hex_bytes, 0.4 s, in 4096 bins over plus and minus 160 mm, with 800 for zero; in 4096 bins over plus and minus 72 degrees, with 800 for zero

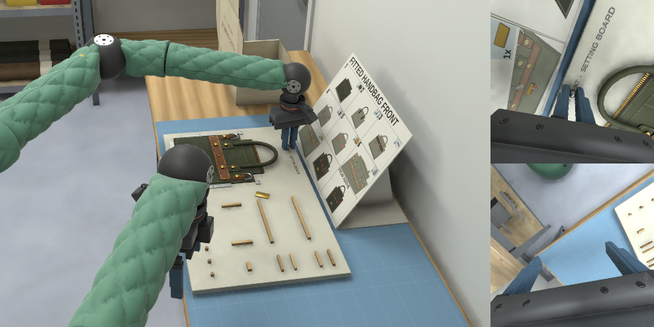R -68 854 877, 0 100 0, 18 0 98, 110. L 167 1073 1601, 0 100 0, -93 0 -36, 11. Base. Camera 1101, 2 58 81, 100 -4 0

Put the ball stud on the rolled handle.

8008008008008008000007FD82367C7FD8017F2FFF800800800
